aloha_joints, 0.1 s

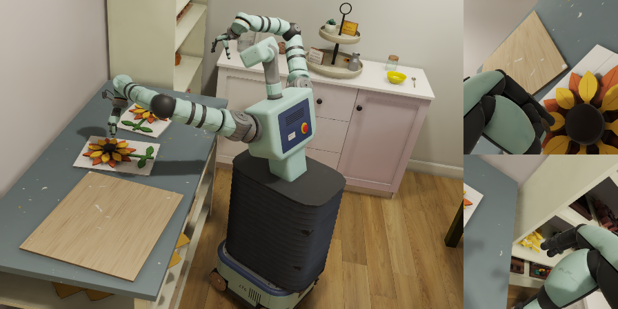R joints 146 68 -82 107 -118 108 -144, 516 -111 299, 0 0 -100, 100 0 0, 81, tips 13 -10 103, 18 89 104, 3 90 105. L joints 127 85 -115 81 -144 137 -93, 534 513 101, 1 2 -100, 58 -82 -1, 0, tips 18 -37 67, 15 -40 105, 5 -36 62. Torso joints 102. Base. Camera -817 1557 1173, 49 -67 -56, -77 -63 10
[2.214, 1.485, -2.000, 1.416, -2.505, 2.393, -1.623, 0.00, 0.018, -0.037, 0.067, 0.015, -0.040, 0.105, 0.005, -0.036, 0.062, 2.551, 1.194, -1.439, 1.866, -2.057, 1.876, -2.512, 1.00, 0.013, -0.010, 0.103, 0.018, 0.089, 0.104, 0.003, 0.090, 0.105, 0.102, 0.000, 0.000, 0.000]

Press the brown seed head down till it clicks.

[2.362, 1.496, -2.102, 1.468, -2.519, 2.477, -1.667, 0.00, 0.018, -0.038, 0.068, 0.015, -0.040, 0.105, 0.005, -0.036, 0.062, 2.547, 1.194, -1.440, 1.867, -2.057, 1.874, -2.510, 1.00, 0.013, -0.010, 0.103, 0.018, 0.089, 0.104, 0.003, 0.090, 0.105, 0.103, 0.000, 0.000, 0.000]
